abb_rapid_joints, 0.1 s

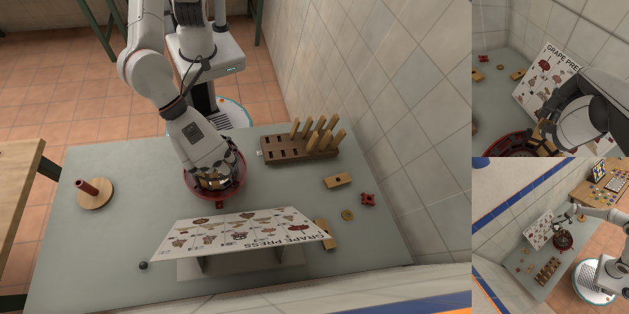R joints 24 19 100 33 51 -71, 665 -110 262, -4 26 -97, 99 15 0, 5, tips 21 51 176, 35 76 178, 9 79 178, -14 61 80, -31 60 72. Torso joints 501. Base. Camera 945 -193 806, -44 19 -88, 39 92 0
MoveAbsJ [24.1,19.3,99.8,32.7,51.3,-70.8], vmax, fine, tool0;
g_MoveTo 5.4;
Set_thumb [21.4,50.8,176.3];
Set_index [34.8,76.3,178.4];
Set_middle [9.4,78.8,177.5];
Set_ring [-14.2,61.0,79.7];
Set_little [-31.4,59.8,71.9];
Set_torso [501.3];
Set_base [0.0,0.0,0.0];

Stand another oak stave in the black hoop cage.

MoveAbsJ [24.1,22.0,102.2,38.4,47.1,-75.3], vmax, fine, tool0;
g_MoveTo 0.0;
Set_thumb [25.1,77.8,166.3];
Set_index [30.8,62.9,172.3];
Set_middle [7.5,66.0,171.6];
Set_ring [-14.3,61.3,79.5];
Set_little [-30.9,59.8,71.8];
Set_base [0.0,-0.1,0.0];
